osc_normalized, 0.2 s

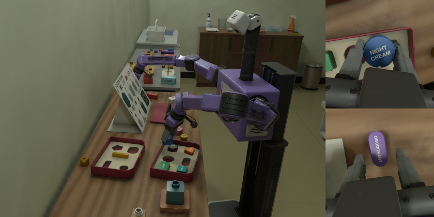R 525 -715 850, 38 -7 -92, -18 -98 0, 52. L 428 48 882, 25 -24 -94, -70 -72 0, 51. Base. Camera 724 1369 1617, -18 -90 -40, -98 19 3

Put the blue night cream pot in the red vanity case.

[0.000, 0.000, 0.000, 0.000, 0.000, 0.000, -0.11, 0.017, 0.169, -0.058, 0.001, 0.003, 0.050, 0.04, 0.000, 0.000, 0.000]
